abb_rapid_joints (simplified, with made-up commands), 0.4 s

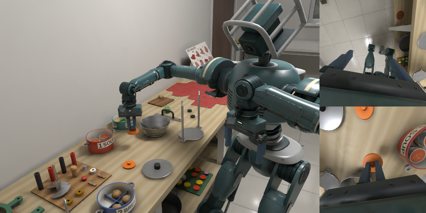R joints 67 82 -70 103 -93 87 -35, 395 -447 912, -1 1 -100, 82 -57 -2, 14. L joints 104 49 -79 130 -70 100 -97, 314 161 1061, 0 0 -100, 0 -100 0, 110. Torso joints 380. Base. Camera 888 603 1526, -49 -77 -40, -83 55 -5
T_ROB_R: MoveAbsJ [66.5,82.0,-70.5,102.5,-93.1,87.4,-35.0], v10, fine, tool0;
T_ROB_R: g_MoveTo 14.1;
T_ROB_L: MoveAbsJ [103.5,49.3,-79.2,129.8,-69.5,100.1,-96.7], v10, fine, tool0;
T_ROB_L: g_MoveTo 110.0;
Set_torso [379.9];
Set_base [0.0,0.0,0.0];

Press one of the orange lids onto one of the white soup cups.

T_ROB_R: MoveAbsJ [75.2,68.3,-73.7,69.4,-95.9,90.5,-54.6], v400, fine, tool0;
T_ROB_R: g_MoveTo 9.1;
Set_base [-0.2,-0.1,0.0];
